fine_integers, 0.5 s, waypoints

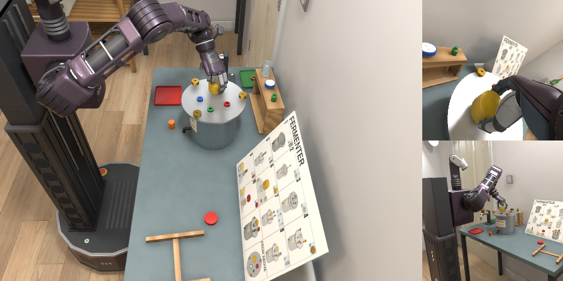R 493 42 958, 0 0 -100, 49 -87 0, 49, tips 11 7 104, 20 69 105, 4 69 105, -8 34 48, -18 34 43. Base. Camera 453 -858 1722, 2 65 -76, 100 -2 1
49347,4180,95807,-30338,-7993,32,4907,1117,730,10439,1952,6923,10531,441,6872,10545,-787,3421,4804,-1785,3374,4337,0,0,0

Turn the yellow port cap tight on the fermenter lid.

49456,4253,95756,-29478,-10682,46,5817,1106,125,10437,1950,7541,10544,423,7478,10553,-803,3348,4876,-1740,3330,4360,-7,16,0
